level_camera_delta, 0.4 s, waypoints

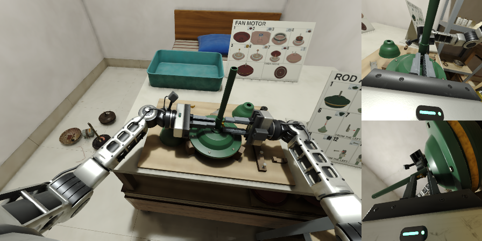R 154 382 317, -99 -3 13, -6 96 -26, 28. L 101 381 323, 99 8 -7, -7 3 -100, 9. Base. Head 8 49. Camera 512, 0 75 66, 100 0 0

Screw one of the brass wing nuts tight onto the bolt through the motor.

R493500502540501495501 L500500501419494506491 B500500500 E499500
